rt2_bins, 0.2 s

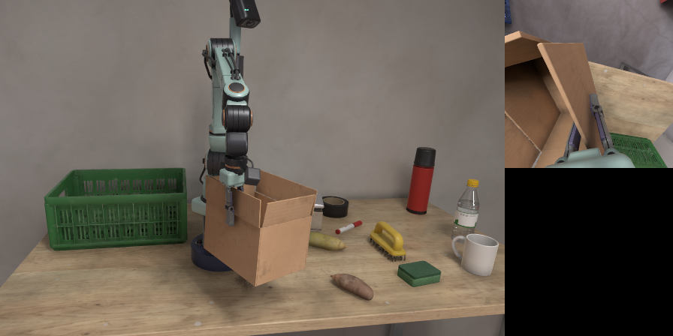R 209 -204 252, -6 5 -100, -27 -96 -3, 4. Camera 630 -739 543, -56 79 -27, 81 59 3

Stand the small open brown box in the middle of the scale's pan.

0 150 166 133 128 128 143 254
